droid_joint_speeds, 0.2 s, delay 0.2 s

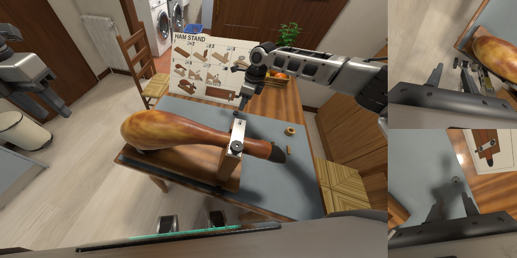R joints 80 41 -90 74 85 -83 -20, 532 -263 863, -1 0 -100, 80 -60 -1, 44. L joints 93 71 -74 119 100 -107 -133, 359 301 1042, 0 1 -100, -4 -100 -1, 44. Torso joints 400. Base. Head -5 53. Camera 114 -7 1265, 60 -5 -80, -9 -100 0

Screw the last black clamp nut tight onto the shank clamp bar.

[-0.03, -0.09, 0.00, -0.16, -0.01, 0.04, -0.13, 0.60, 0.00, 0.00, 0.00, 0.00, 0.00, 0.00, 0.00, 0.60, 0.000, 0.000, 0.000, 0.00, 0.00, 0.00]
